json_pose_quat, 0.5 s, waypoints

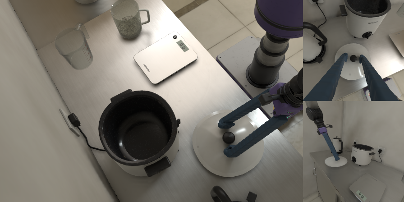R 352 -622 963, -18 -37 -91, -90 44 0, 70. Camera 556 -914 1979, -42 13 -90, 53 84 -12
{"arm": {"position": [0.352, -0.622, 0.963], "rotation": [0.181, 0.517, -0.829, 0.112], "gripper": 0.070}}

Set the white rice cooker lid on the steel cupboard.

{"arm": {"position": [0.359, -0.607, 1.003], "rotation": [0.182, 0.517, -0.829, 0.112], "gripper": 0.090}}
